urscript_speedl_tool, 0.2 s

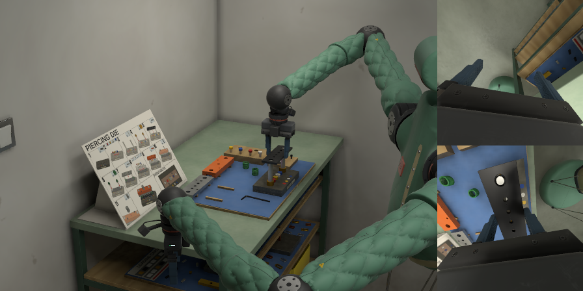R 207 826 2097, 0 100 0, 91 0 -42, 56. L -129 963 1552, 0 100 0, 0 0 100, 110. Base. Camera 960, 0 35 94, 100 0 0

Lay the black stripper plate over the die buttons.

speedl(in_tool([-0.005, -0.001, 0.002, 0.00, 0.00, 0.00]), a=5) # right
rq_move(149) # right
speedl(in_tool([0.000, 0.000, 0.000, 0.00, 0.00, 0.00]), a=5) # left
rq_move(0) # left
set_base([0.000, 0.000, 0.00])
